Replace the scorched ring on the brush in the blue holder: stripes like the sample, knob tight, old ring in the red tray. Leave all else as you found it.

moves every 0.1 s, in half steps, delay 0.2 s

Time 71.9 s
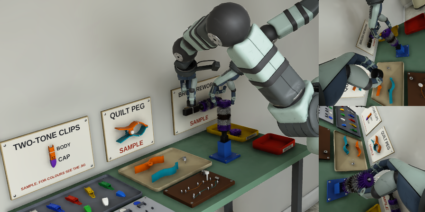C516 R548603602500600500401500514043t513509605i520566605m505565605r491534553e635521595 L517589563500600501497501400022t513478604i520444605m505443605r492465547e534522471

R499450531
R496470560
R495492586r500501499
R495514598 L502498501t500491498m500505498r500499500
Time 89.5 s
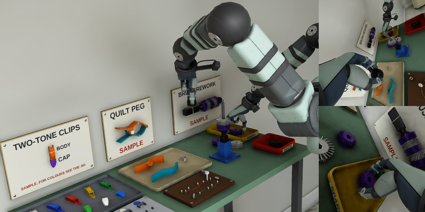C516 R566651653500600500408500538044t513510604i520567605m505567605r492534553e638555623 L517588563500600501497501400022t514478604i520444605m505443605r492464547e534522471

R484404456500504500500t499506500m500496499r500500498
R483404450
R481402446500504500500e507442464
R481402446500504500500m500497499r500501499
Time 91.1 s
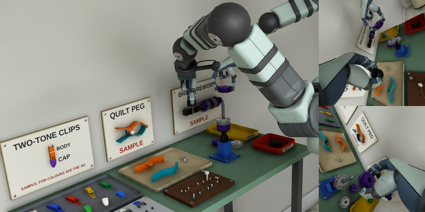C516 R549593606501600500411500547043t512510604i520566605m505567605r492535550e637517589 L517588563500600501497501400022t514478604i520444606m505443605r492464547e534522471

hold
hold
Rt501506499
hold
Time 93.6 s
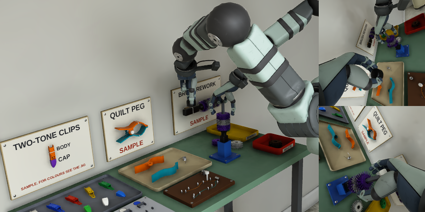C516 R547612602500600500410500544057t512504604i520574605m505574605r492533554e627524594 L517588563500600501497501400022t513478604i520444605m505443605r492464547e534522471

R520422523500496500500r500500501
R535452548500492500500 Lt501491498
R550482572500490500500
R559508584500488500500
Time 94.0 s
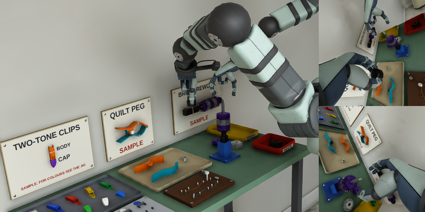C516 R549595605500600500409500542057t512504604i520574605m505574605r492534555e636518591 L517588563500600501497501400022t513478604i520444605m505443605r492464547e534522471

R557540577500484500500e546532560
R546566560500484500500e528542562
R525592534500486500500
R509604511500486500500
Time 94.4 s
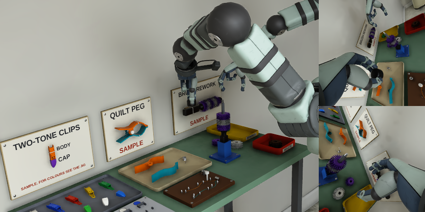C516 R560599621500600500406500533057t512504604i520574605m505574605r492534556e647521600 L517588563500600501497501400022t513478604i520444605m505443605r492464547e534522471

R503610499500486500500
R503610499502486501500
R503610499502486501500
R503604499500488500500
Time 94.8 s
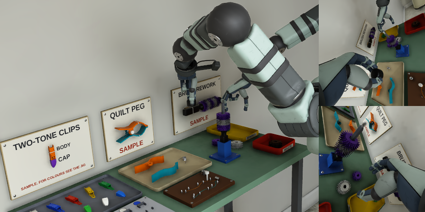C516 R562621624500600500403500523057t512504604i520574605m505574605r492534556e645531610 L517588563500600501497501400022t513478604i520444605m505443605r492464547e534522471

R501584498500490500500
R501556498500494500500
R502524497
hold
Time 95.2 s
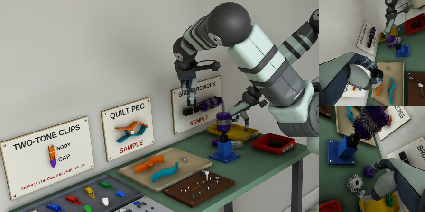C516 R562641624500600500401500515057t512504604i520574605m505574605r492534556e639542617 L517588563500600501497501400022t513478604i520444605m505443605r492464547e534522471

R501498498
hold
R503504499
R503514499
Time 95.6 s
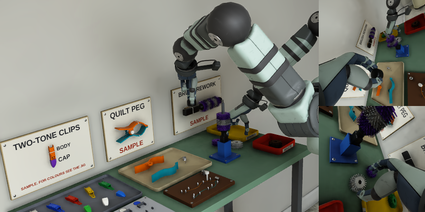C516 R562642624500600500401500515057t512504604i520574605m505574605r492534556e637544618 L517588563500600501497501400022t513478604i520444605m505443605r492464547e534522471

R503526499
R501536498
R501540498t500504500i499496500m500498500
R503532499t500507500i499494500m500494500
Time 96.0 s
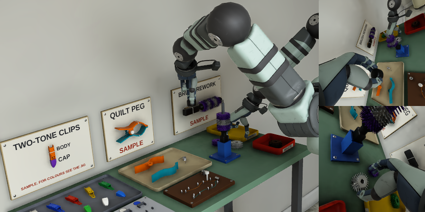C516 R562646624500600500401500515057t512504604i520574605m505574605r492534556e636546619 L517588563500600501497501400022t513478604i520444605m505443605r492464547e534522471

R503522499i500494500m500491500e496522509
R503512499t500506500i500494500m500495500
Rt500505500i500495500m500495500
Rt500500501i500500501m500499500
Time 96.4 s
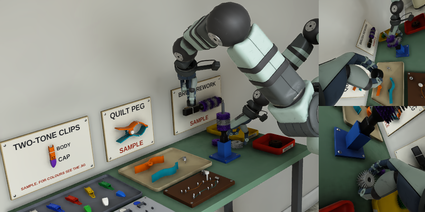C516 R562653624500600500401500515045t512510604i520568605m505568605r492534556e634552621 L517588563500600501497501400022t513478604i520444605m505443605r492464547e534522471

Rt501505500i500498500m500497499r500500499
R501496498t501506500r500500497
R501486498i500497499
R501464498t500506500m500497500
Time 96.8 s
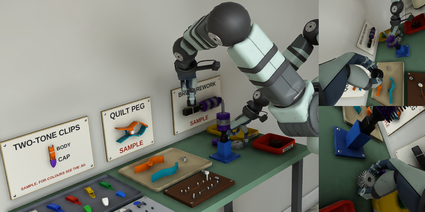C516 R562653624500600500401500515044t513510605i520567605m505567605r492534555e634552621 L517588563500600501497501400022t513478604i520444605m505443605r492464547e534522471

R499432497500498500500r500500498
R498404496r500500498
R499390494
R499384494
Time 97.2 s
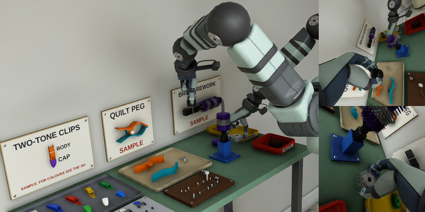C516 R562643624500600500401500514044t513510605i520567605m505567605r492534552e637547619 L517588563500600501497501400022t513478604i520444605m505443605r492464547e534522471

R499384494500498500500r500501499
R499384494e537452467
R499386494
R493386488 Lt502491498i498506498m500505498
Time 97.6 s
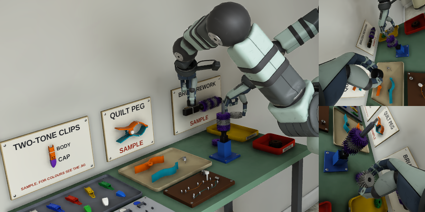C516 R562620623500600500401500513044t513510605i520567605m505567605r492534551e644533612 L517588563500600501497501400022t513478604i520444605m505443605r492464547e534522471

R483394472500498500500
R469414450
R453448427
R446476415
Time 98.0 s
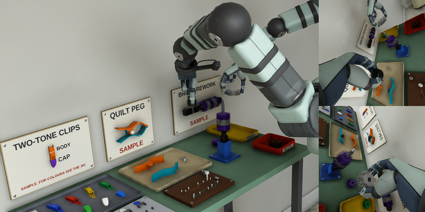C516 R559598619500600500401500512044t513510605i520567605m505567605r492535550e649524604 L517588563500600501497501400022t514478604i519444605m505444605r492464547e534522471

R454494425
R469498450 Lt499490498i500505499m500504499
R487498477499498502500
R500498493
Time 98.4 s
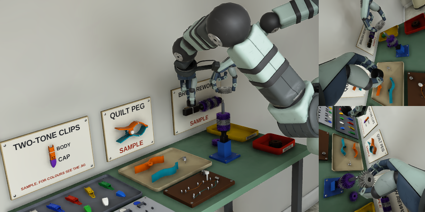C516 R548593603501600500401501512044t513510605i520567605m505567605r492535550e640520595 L517588563500600501497501400022t514478604i519444605m505444605r492464547e534522471

hold
hold
hold
R501514496500506500500
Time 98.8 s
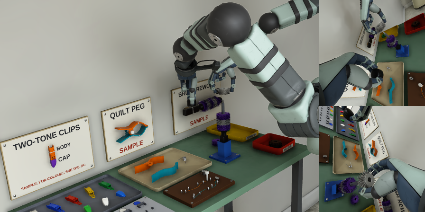C516 R548593602500600500401500511044t513510605i520567605m505567605r492535550e640520595 L517588563500600501497501400022t513478605i520444605m505443605r492464547e534522471

R501530496500510500500
R501538496
R502538497
R503540499
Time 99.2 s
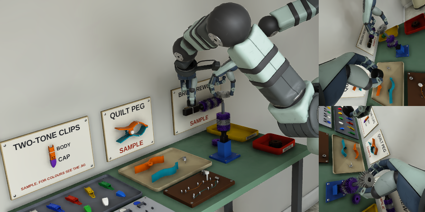C516 R548597601500600500401500516044t513510605i520567605m505567605r492535550e638520595 L517588563500600501497501400022t513478605i520444605m505443605r492464547e534522471

R504546501t500505499
R503544499t500502500i500499500m500499500
R503538499t500499500i500501500m500501500
R503522499
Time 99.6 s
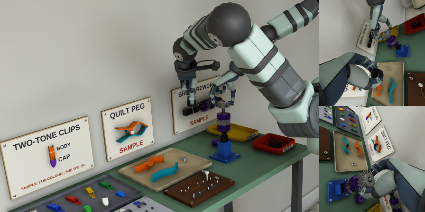C516 R548606601500600500401500516044t513510605i520567605m505567605r492535550e635523597 L517588563500600501497501400022t513478605i520444605m505443605r492464547e534522471

Rt500499500i500501500m500501500
R503498499502500501500t500499500i500502500m500501500
Rt500497500i500503500m500503500
Rt500495500i500506500m500506500r500500502
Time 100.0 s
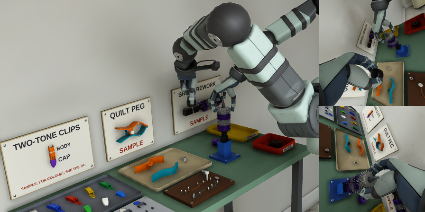C516 R548610601500600500401500516047t512509605i520568605m505568605r492535550e633525599 L517588563500600501497501400022t513478605i520444605m505443605r492464547e534522471

Rt500496500r500499503
Rr500499504
R503490499
R503474499r500500502
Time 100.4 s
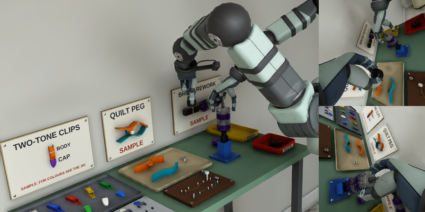C516 R548610601500600500401500516056t512505605i520574605m505574605r492534552e633524599 L517588563500600501497501400022t513478605i520444605m505443605r492464547e534522471

R503452499
R503432499r500500501e521482490
R502432516
R500446543
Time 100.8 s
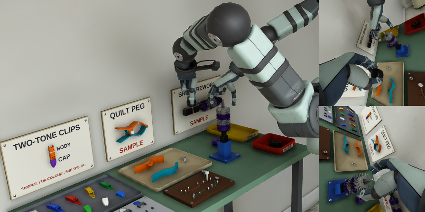C516 R548603601500600500401500516057t512504605i520574605m505574605r492534555e635523597 L517588563500600501497501400022t513478605i520444605m505443605r492464547e534522471

R499472574 Lt499490498
R496494599
R497526601
R497552590
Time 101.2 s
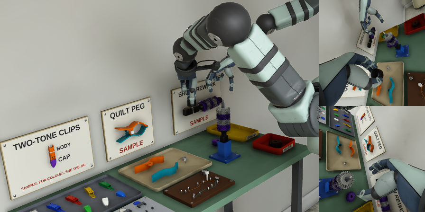C516 R547594612500600500401500516057t512504605i520574605m505574605r492534555e638521598 L517588563500600501497501400022t513478605i520444605m505443605r492464547e534522471

R499578562500498500500
R502598533
R503608514
R502610508
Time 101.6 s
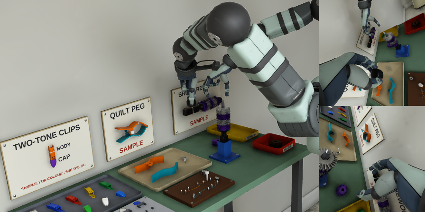C516 R546606628500600500401500515057t512504605i520574605m505574605r492534555e635530606 L517588563500600501497501400022t512478605i520444605m505443605r492464547e534522471

R502612508
R501610510
R502594508e476564525
R503570507e484554520
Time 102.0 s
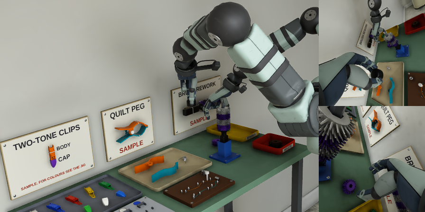C516 R546630631500600500401500515057t512504605i520574605m505574605r492534555e629541612 L517588563500600501497501400022t512478605i520444605m505443605r492464547e534522471

R503540502
hold
hold
hold
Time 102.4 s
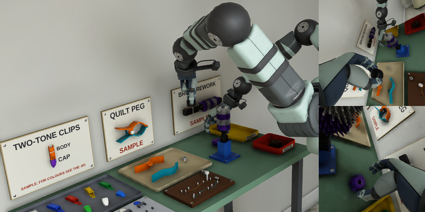C516 R546643632500600500401500515057t512504605i520574605m505574605r492534555e625551616 L517588563500600501497501400022t512478605i520444605m505443605r492464547e534522471

R501510498 Lt501490497
R501524498
R503536499
R503540499t500501500i500497501m500498500
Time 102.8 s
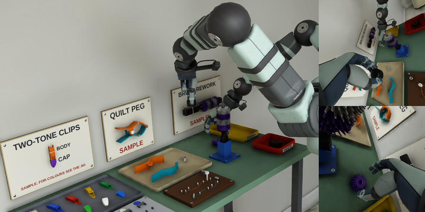C516 R545644632500600500401500515057t512504605i520574605m505574605r492534555e625551616 L517588563500600501497501400022t512478605i520444605m505443605r492464547e534522471

R503534499t500504500i500494501m500495500
R501526498t500508500i500493500m500491500
R501512498t500511500m500495500
Rt500505500i500496500m500495500
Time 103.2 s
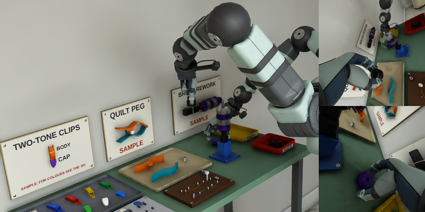C516 R545652632500600500401500515052t512506605i520570606m505571605r492534555e623557617 L517588563500600501497501400022t512478604i520444605m505443605r492464547e534522471

R503498499t500499500i500499500m500499500
Rt500503500i499497500m500496499r500500499
R503496499t501505499r500500498
R503488499t501506499
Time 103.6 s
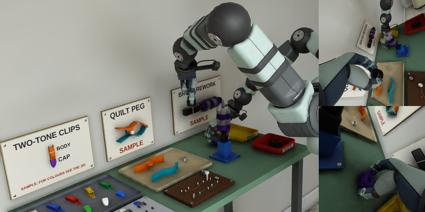C516 R545653632500600500401500515046t512509605i520567606m505568606r492534555e623558617 L517588563500600501497501400022t512478604i520444605m505443605r492464547e534522471

R501472498t501506500i500497500r500500497
R502438494t500506500m500497500
R501408491r500500498
R503390488r500501498
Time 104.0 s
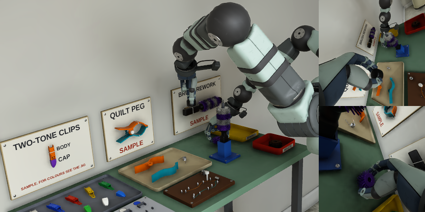C516 R546649632500600500401500515044t513510605i520567606m505567605r492534553e623556617 L517588563500600501497501400022t512478604i520444605m505443605r492464547e534522471

R503386488
R503384488 Lt502490498
R502384487
R503384485e528450473
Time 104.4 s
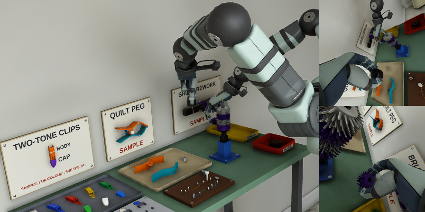C516 R546627629500600500401500515044t513510605i520567606m505567606r492535550e628542613 L517588563500600501497501400022t512478604i520444605m505443605r492464547e534522471

R503386481
R505394465500502500500
R506410441
R508442414
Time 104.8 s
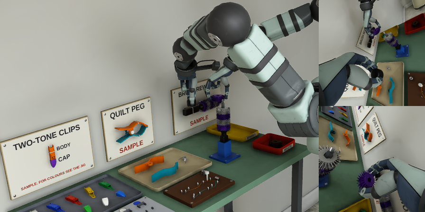C516 R546603626500600500401500515044t513510605i520567606m505567606r492535550e635531607 L517588563500600501497501400022t514478604i520444605m505443605r492464547e534522471

R508470399
R508490409
R507498432
R505500465
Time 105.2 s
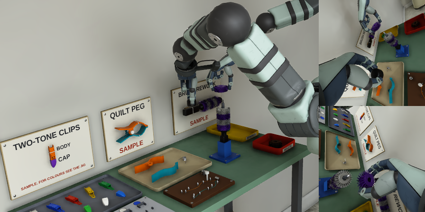C516 R547593608500600500401500516044t513510605i520566606m505567606r492535550e639521598 L517588563500600501497501400022t514478604i520444605m505443605r492464547e534522471

hold
hold
hold
hold
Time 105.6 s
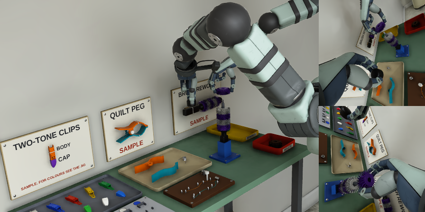C516 R548593602500600500401500516044t513510605i520566606m505567606r492535550e639519594 L517588563500600501497501400022t514478604i520444605m505443605r492464547e534522471

Lt500490498
R503508499
R504524498500504500500
R504538498
R503540499
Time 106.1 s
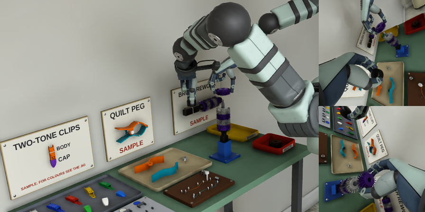C516 R548594602500600500401500516044t513510605i520566606m505567606r492535550e639519595 L517588563500600501497501400022t513478605i520444605m505443605r492464547e534522471

R503538499t499503500i500499500m500498500
R503538499t500501500i500499500m500499500
R503528499t500499500i500501500m500501500
R503512499
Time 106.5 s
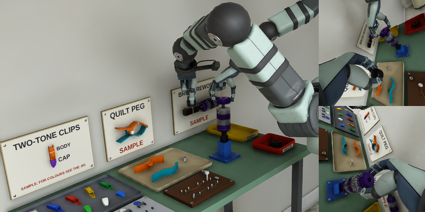C516 R548602602501600500402501517044t512510605i520567606m505567606r492535550e636521596 L517588563500600501497501400022t513478605i520444605m505443605r492464547e534522471

Rt500499500i500502500m500502500
Rt500499500i500502500
Rt500495500i500505500m500505500
Ri500506500m500506500r500499503
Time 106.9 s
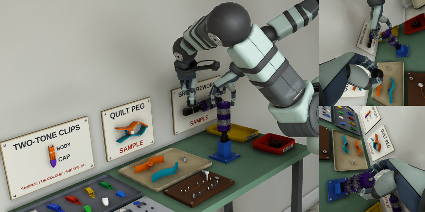C516 R548605602501600500402500517047t512508605i520568606m505569606r492535550e635522597 L517588563500600501497501400022t513478605i520444605m505443605r492464547e534522471

R503490499t500497500r500499504
R503468499 Lt499490497
R509446504r500500503
R530440516499494502500
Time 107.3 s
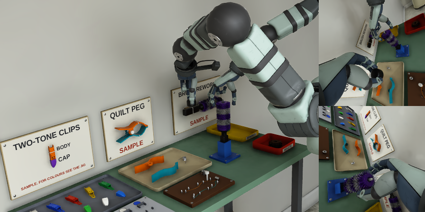C516 R548603602501600500402501517057t512504605i520574606m505574606r492534554e636522596 L517588563500600501497501400022t513478605i520444605m505443605r492464547e534522471

R556448531500486500500e569494520
R581466548500478500500
R596480558500476500500 L508500506
R604486560500474500500 L515502517500498500500
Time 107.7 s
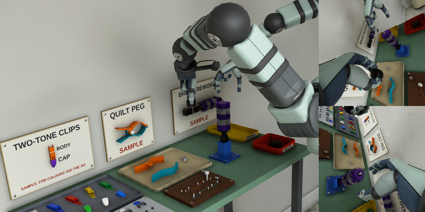C516 R555593606500600500401500511057t512504605i520574606m505575606r492534555e645519597 L517588563500600501497501400022t512478604i520444605m505443605r492464547e534522471

R602486559500474500500 L528502533500496500500
R601486558500474500500 L542504555500494500500
R596488555501476498500 L554506570500492500500
R578490545501480498500 L558508578500490500500
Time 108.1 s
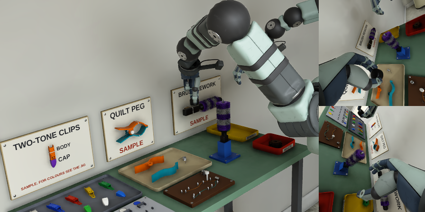C516 R576590619500600500400500493057t512504605i520574606m505575606r492534555e665522603 L521589568500600501499501400022t512478604i520444605m505443605r492464547e534521475

R554492531500486500500 L560508579500490500500
R527494513 L560508576500492500500
R508496503 L558508575502492501500t501490498
R499498497501500498500 L558508575502492501500
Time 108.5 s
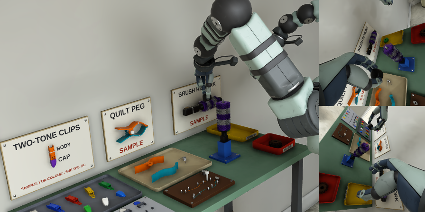C516 R590588627499600500402499480057t512504605i520574606m505575606r492534555e677526603 L533591585500600500506500400022t512478604i520444605m505443605r492464547e538518490

L554506570500492500500
L544504553501494498500
L528502533
L513500513502498501500
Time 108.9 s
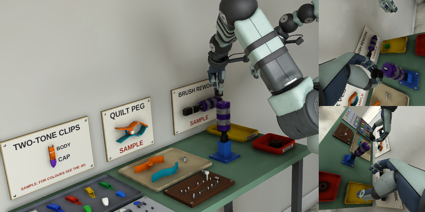C516 R590588628500600500402500480057t512504605i520574606m505575606r492534555e678526603 L544592600500600500511500401022t512478604i520444605m505443605r492464547e546517507

hold
hold
hold
hold
